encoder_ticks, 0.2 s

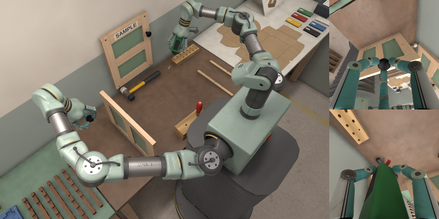R joints 95 43 -96 65 -97 93 55, 621 -295 214, 8 32 -94, -47 85 25, 42, tips 0 -28 145, 26 15 145, -26 15 146. L joints 117 54 -105 72 -99 120 -18, 521 367 362, -3 -33 -94, 100 5 -5, 26, tips 0 21 146, 18 -10 146, -18 -11 146. Torso joints 396. Base. Camera -81 518 1233, 38 -38 -84, -74 -68 -3
3128,2541,956,2788,940,3104,2670,42,0,-28,145,26,15,145,-26,15,146,3383,2667,859,2868,918,3415,1849,26,0,21,146,18,-10,146,-18,-11,146,396,0,0,2048

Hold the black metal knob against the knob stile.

3035,2589,1091,2916,1081,2997,2866,27,0,-11,138,-5,4,129,5,3,130,3263,2704,936,2792,1070,3378,1993,11,-1,8,140,4,-2,139,-3,0,137,395,0,0,2048
